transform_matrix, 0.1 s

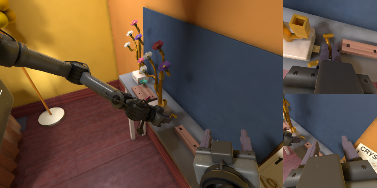R 561 -284 314, 78 57 -26, 62 -68 40, 62. L 615 1 55, 77 -2 -64, 2 -100 5, 10. Base. Camera 304 -388 616, 32 70 -64, 90 -43 -3
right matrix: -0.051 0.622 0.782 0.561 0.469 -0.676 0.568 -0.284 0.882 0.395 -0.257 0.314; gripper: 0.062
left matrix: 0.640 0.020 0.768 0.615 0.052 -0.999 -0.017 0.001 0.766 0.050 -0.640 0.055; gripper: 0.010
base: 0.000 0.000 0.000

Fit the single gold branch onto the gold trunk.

right matrix: -0.173 0.681 0.712 0.545 0.496 -0.564 0.660 -0.259 0.851 0.467 -0.240 0.301; gripper: 0.059
left matrix: 0.598 -0.098 0.795 0.602 0.042 -0.987 -0.153 0.001 0.800 0.124 -0.587 0.071; gripper: 0.000
